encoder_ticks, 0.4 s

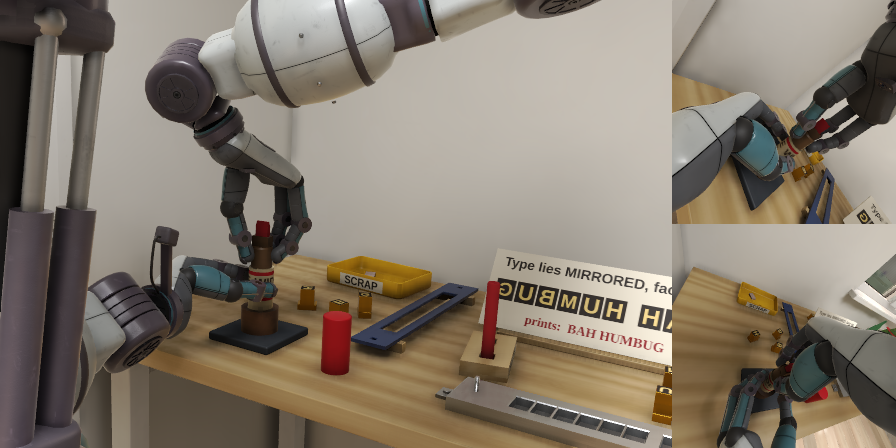R joints 89 1 -111 101 54 -100 141, 517 176 128, 0 0 -100, 82 -58 0, 18, tips 23 37 153, 33 76 155, 8 75 154. L joints -20 0 -1 116 -41 -9 125, 510 183 77, 83 -52 -17, -53 -85 1, 27, tips 22 -33 153, 29 -80 155, 6 -80 154. Torso joints 568. Base. Camera -330 -309 366, 90 40 -20, 41 -91 5
3060,2058,784,3198,2666,912,3652,18,23,37,153,33,76,155,8,75,154,1821,2045,2036,3368,1582,1940,3472,27,22,-33,153,29,-80,155,6,-80,154,568,0,0,2048

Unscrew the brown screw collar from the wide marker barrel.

3164,2158,671,3321,2475,1311,3245,4,24,69,141,31,60,149,8,63,148,1822,2049,2034,3369,1584,1939,3472,12,25,-64,142,29,-58,148,6,-70,151,568,0,0,2048
